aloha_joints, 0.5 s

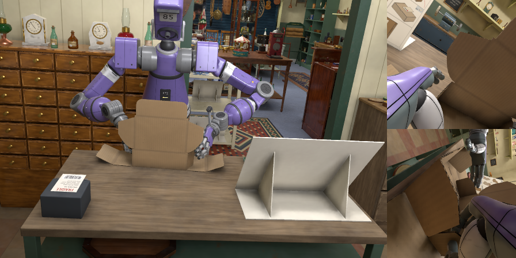R joints 30 43 -26 125 49 -51 -58, 449 -110 35, 63 1 -78, 6 100 6, 0, tips 16 36 106, 20 50 107, 6 46 61, -10 43 56. L joints 36 69 -55 128 145 20 -14, 412 107 73, 23 -90 -37, -96 -26 5, 96, tips 15 36 107, 21 -130 107, 4 -130 109, -13 -131 105. Torso joints 447. Base. Camera 1776 22 630, -94 7 -33, 5 100 7
[0.620, 1.203, -0.967, 2.228, 2.527, 0.348, -0.247, 1.00, 0.015, 0.036, 0.107, 0.021, -0.130, 0.107, 0.004, -0.130, 0.109, -0.013, -0.131, 0.105, 0.526, 0.743, -0.449, 2.185, 0.854, -0.893, -1.011, 0.00, 0.016, 0.036, 0.106, 0.020, 0.050, 0.107, 0.006, 0.046, 0.061, -0.010, 0.043, 0.056, 0.447, 0.000, 0.000, 0.000]

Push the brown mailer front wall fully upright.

[0.615, 1.181, -0.966, 2.201, 2.511, 0.346, -0.243, 1.00, 0.015, 0.036, 0.107, 0.021, -0.130, 0.107, 0.004, -0.130, 0.108, -0.013, -0.131, 0.104, 0.526, 0.741, -0.453, 2.172, 0.857, -0.890, -1.017, 0.00, 0.021, 0.054, 0.096, 0.023, 0.035, 0.096, 0.006, 0.045, 0.063, -0.010, 0.043, 0.056, 0.446, 0.000, 0.000, 0.000]
